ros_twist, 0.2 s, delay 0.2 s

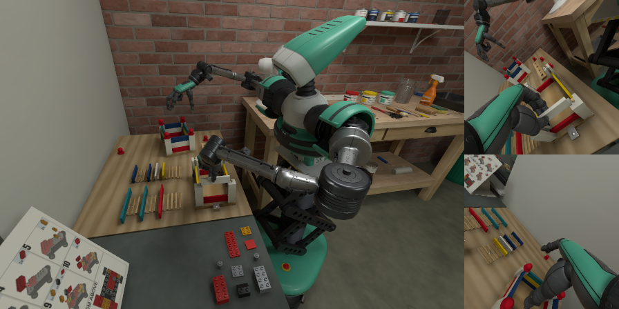R 478 -388 1025, 17 3 -98, 97 16 18, 96, tips 15 -12 123, 23 103 125, 7 107 125, -10 40 66, -21 39 60. L 455 37 898, 1 -8 -100, 24 97 -8, 3, tips 15 -37 124, 24 -55 125, 5 -54 125, -10 -43 56, -22 -42 51. Base. Camera 651 649 1385, -34 -78 -52, -92 38 3

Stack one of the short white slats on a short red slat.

right_twist: {linear: {x: 0.000, y: 0.000, z: 0.000}, angular: {x: 0.00, y: 0.00, z: 0.00}}
right_gripper: {position: 0.096}
right_thumb: {thumb_x: 0.000, thumb_y: 0.000, thumb_z: 0.000}
right_index: {index_x: 0.000, index_y: 0.000, index_z: 0.000}
right_middle: {middle_x: 0.000, middle_y: 0.000, middle_z: 0.000}
right_ring: {ring_x: 0.000, ring_y: 0.000, ring_z: 0.000}
right_little: {little_x: 0.000, little_y: 0.000, little_z: 0.000}
left_twist: {linear: {x: 0.001, y: 0.000, z: -0.021}, angular: {x: 0.00, y: 0.00, z: 0.00}}
left_gripper: {position: 0.000}
left_thumb: {thumb_x: 0.000, thumb_y: 0.000, thumb_z: 0.000}
left_index: {index_x: 0.000, index_y: 0.000, index_z: 0.000}
left_middle: {middle_x: 0.000, middle_y: 0.000, middle_z: 0.000}
left_ring: {ring_x: 0.000, ring_y: 0.000, ring_z: 0.000}
left_little: {little_x: 0.000, little_y: 0.000, little_z: 0.000}
cmd_vel: {linear: {x: 0.000, y: 0.000}, angular: {z: 0.00}}
